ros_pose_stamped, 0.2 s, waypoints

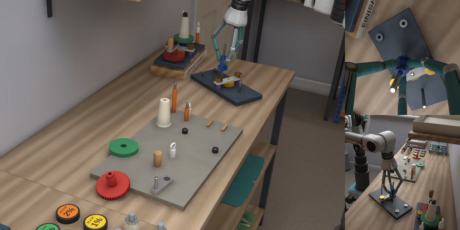R 586 -620 106, 15 2 -99, -99 -6 -16, 18, tips 0 -15 199, 12 7 199, -15 8 199. Base. Camera 60 949 746, 37 -80 -47, -89 -44 6
pose: {position: {x: 0.5857, y: -0.6203, z: 0.1057}, orientation: {x: -0.725, y: 0.684, z: -0.050, w: 0.060}}
gripper: {position: 0.0179}
thumb: {thumb_x: 0.0000, thumb_y: -0.0149, thumb_z: 0.1986}
index: {index_x: 0.0118, index_y: 0.0075, index_z: 0.1989}
middle: {middle_x: -0.0149, middle_y: 0.0083, middle_z: 0.1988}
base: {forward: 0.0000, left: 0.0000, turn_left: 0.000}

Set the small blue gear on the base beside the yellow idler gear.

pose: {position: {x: 0.5859, y: -0.6207, z: 0.0676}, orientation: {x: -0.725, y: 0.685, z: -0.051, w: 0.061}}
gripper: {position: 0.0029}
thumb: {thumb_x: -0.0010, thumb_y: -0.0065, thumb_z: 0.1962}
index: {index_x: -0.0016, index_y: 0.0009, index_z: 0.1938}
middle: {middle_x: 0.0020, middle_y: 0.0003, middle_z: 0.1928}
base: {forward: 0.0000, left: -0.0001, turn_left: 0.000}
